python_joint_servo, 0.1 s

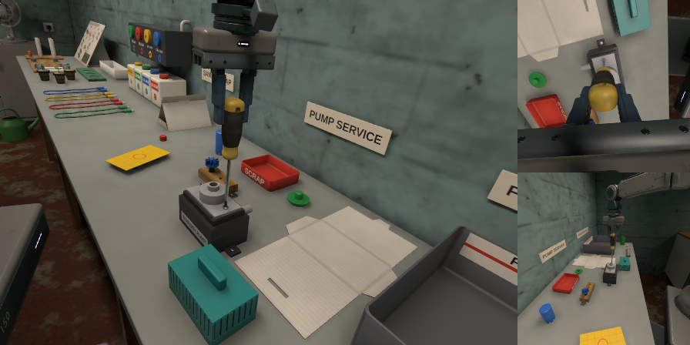R joints -11 14 -20 85 5 82 71, 533 -42 262, 0 1 -100, -99 -16 0, 31. Torso joints 408. Base. Camera 403 -480 400, 35 82 -46, 93 -35 10
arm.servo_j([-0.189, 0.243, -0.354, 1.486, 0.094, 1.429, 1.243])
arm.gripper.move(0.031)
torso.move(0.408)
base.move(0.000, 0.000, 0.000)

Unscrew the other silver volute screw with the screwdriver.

arm.servo_j([-0.237, 0.244, -0.413, 1.490, 0.107, 1.425, 1.702])
arm.gripper.move(0.022)
